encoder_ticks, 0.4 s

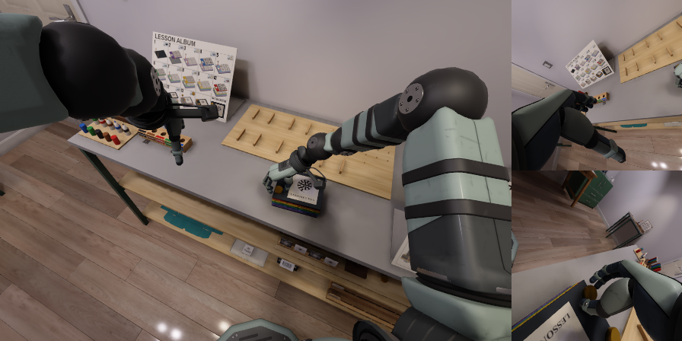R joints 121 18 3 93 -28 -24 -78, 509 -168 872, -1 0 -100, 25 97 0, 29, tips 13 18 104, 20 60 105, 5 59 105, -9 34 55. L joints 158 13 53 110 53 -19 3, 476 61 1152, 0 0 -100, -100 0 0, 81, tips 13 10 103, 18 -89 104, 3 -89 105, -11 -90 102. Torso joints 730. Base. Camera 129 -17 1458, 62 -13 -77, -21 -98 0
3424,2258,2079,3109,1734,1774,1161,29,13,18,104,20,60,105,5,59,105,-9,34,55,3844,2195,2653,3297,2653,1832,2084,81,13,10,103,18,-89,104,3,-89,105,-11,-90,102,730,0,0,2048

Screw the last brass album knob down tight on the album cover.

3423,2261,2078,3107,1734,1774,1163,25,12,18,104,20,57,105,5,56,105,-9,34,56,3844,2195,2653,3297,2653,1832,2084,81,13,10,103,18,-89,104,3,-89,105,-11,-90,102,730,0,0,2048
